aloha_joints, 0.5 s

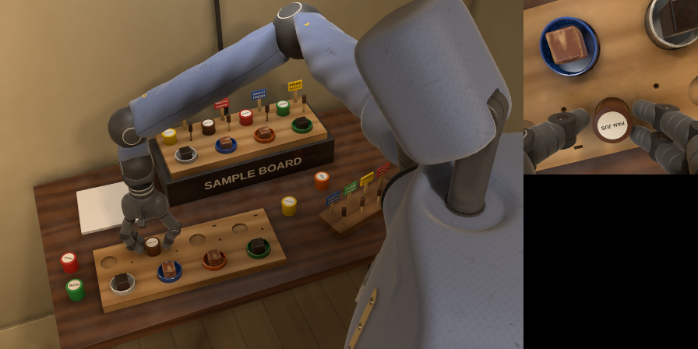R joints 80 57 -103 93 -68 -7 110, 732 -464 54, 0 1 -100, 97 26 0, 44, tips 0 -34 177, 15 32 178, -15 32 179. Torso joints 886. Base. Camera 110 559 1298, 23 -71 -66, -96 -27 -4
[1.391, 0.995, -1.795, 1.627, -1.195, -0.116, 1.927, 0.29, 0.000, -0.034, 0.177, 0.015, 0.032, 0.178, -0.015, 0.032, 0.179, 0.886, 0.000, 0.000, 0.000]

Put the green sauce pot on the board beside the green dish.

[1.412, 1.004, -1.780, 1.648, -1.228, -0.109, 1.941, 0.35, 0.000, -0.040, 0.177, 0.015, 0.039, 0.178, -0.015, 0.038, 0.179, 0.886, 0.000, 0.000, 0.000]
